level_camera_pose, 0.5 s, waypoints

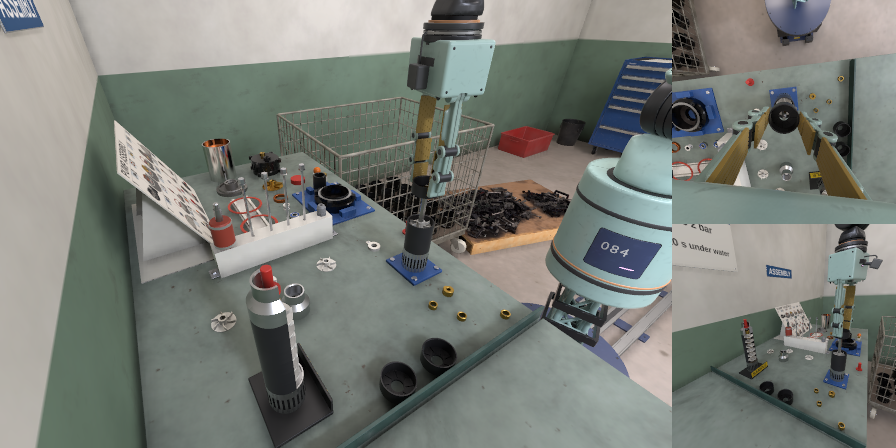R 182 272 580, 0 100 0, 28 0 -96, 57. Base. Camera 508, 0 55 83, 100 1 0
R545568395500600500528500404057 B500500500

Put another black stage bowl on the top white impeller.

R545584395499600500528500404052
